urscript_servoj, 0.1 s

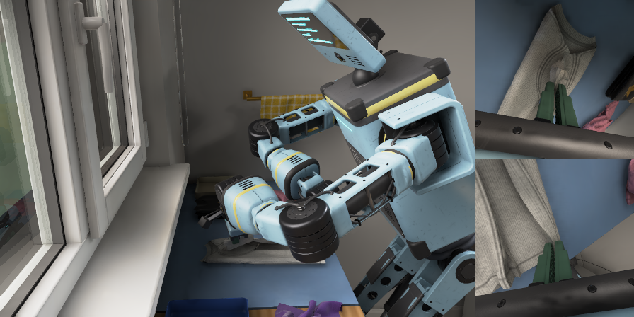R joints 104 -13 -113 105 90 -102 127, 239 -6 796, 0 -55 -83, -9 -83 55, 4. L joints 94 35 -84 103 -97 61 -103, 474 44 825, -1 -49 -87, 22 -85 47, 5. Torso joints 409. Base. Camera 474 1174 1416, -1 -95 -30, -100 2 -3
servoj([1.8225, -0.2188, -1.9760, 1.8374, 1.5745, -1.7871, 2.2186]) # right
rq_move(247) # right
servoj([1.6385, 0.6067, -1.4693, 1.7919, -1.6851, 1.0575, -1.8052]) # left
rq_move(243) # left
set_torso([0.409])
set_base([0.000, 0.000, 0.0000])

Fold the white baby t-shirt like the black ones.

servoj([1.8025, -0.2636, -2.0029, 1.7649, 1.5989, -1.8235, 2.2027]) # right
rq_move(255) # right
servoj([1.5733, 0.6459, -1.4536, 1.7737, -1.6714, 0.9867, -1.7923]) # left
rq_move(239) # left
